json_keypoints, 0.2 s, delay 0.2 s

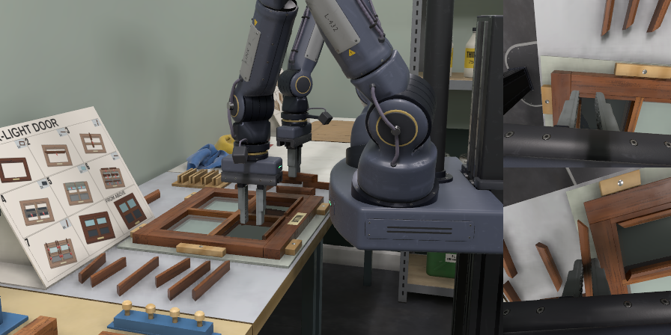R 265 -263 82, 0 1 -100, 38 93 0, 11. L 331 129 81, 0 0 -100, 97 -23 0, 22. Base. Camera 201 1331 460, 11 -97 -22, -99 -11 -1
{"right": {"points": [265.0, -263.6, 202.4, 259.1, -277.2, 82.3, 270.7, -248.7, 82.4]}, "left": {"points": [330.9, 129.1, 200.9, 351.2, 124.1, 80.9, 310.5, 133.7, 80.9]}, "base": [0.0, 0.0, 0.000]}

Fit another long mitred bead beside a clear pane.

{"right": {"points": [307.4, -222.3, 199.8, 299.3, -225.6, 79.8, 315.3, -213.7, 80.0]}, "left": {"points": [378.3, 250.4, 196.0, 398.3, 245.6, 75.9, 357.9, 256.3, 76.0]}, "base": [0.0, 0.1, 0.000]}
